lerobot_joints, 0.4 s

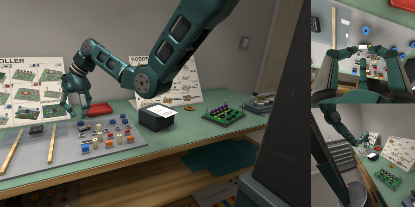R joints -27 28 83 29 -83 136, 497 270 84, 0 0 -100, -26 -96 0, 32, tips 0 -24 152, 21 12 152, -21 12 152. Torso joints 755. Base. Camera -167 290 365, 83 -43 -36, -45 -89 3
{"j1.pos": -26.9, "j2.pos": 27.8, "j3.pos": 83.3, "j4.pos": 28.7, "j5.pos": -82.8, "j6.pos": 135.7, "grip.pos": 21, "thumb_x.pos": 0.0, "thumb_y.pos": -24.3, "thumb_z.pos": 152.0, "index_x.pos": 20.8, "index_y.pos": 12.0, "index_z.pos": 152.2, "middle_x.pos": -20.8, "middle_y.pos": 12.0, "middle_z.pos": 152.1, "t1.pos": 754.8, "forward.pos": 0.0, "left.pos": 0.0, "turn_left.pos": 0.0}

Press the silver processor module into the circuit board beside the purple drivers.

{"j1.pos": -27.0, "j2.pos": 26.3, "j3.pos": 75.6, "j4.pos": 29.3, "j5.pos": -74.4, "j6.pos": 131.6, "grip.pos": 22, "thumb_x.pos": 0.0, "thumb_y.pos": -24.0, "thumb_z.pos": 152.0, "index_x.pos": 21.0, "index_y.pos": 12.1, "index_z.pos": 152.2, "middle_x.pos": -20.8, "middle_y.pos": 12.1, "middle_z.pos": 151.7, "t1.pos": 754.8, "forward.pos": 0.1, "left.pos": 0.0, "turn_left.pos": 0.0}
